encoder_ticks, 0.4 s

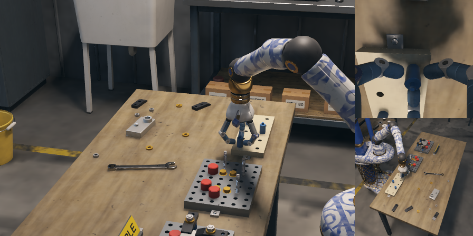R joints 14 42 -44 93 32 59 -24, 413 -351 34, -1 0 -100, 72 -69 -1, 29, tips 0 -23 133, 19 11 132, -19 11 132. Torso joints 452. Base. Camera 597 1322 944, 1 -90 -44, -100 0 -2
2210,2523,1546,3105,2412,2719,1773,29,0,-23,133,19,11,132,-19,11,132,452,0,0,2048

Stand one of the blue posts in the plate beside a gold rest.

2210,2523,1546,3105,2412,2719,1773,18,0,-17,133,15,8,132,-15,9,132,452,0,0,2048
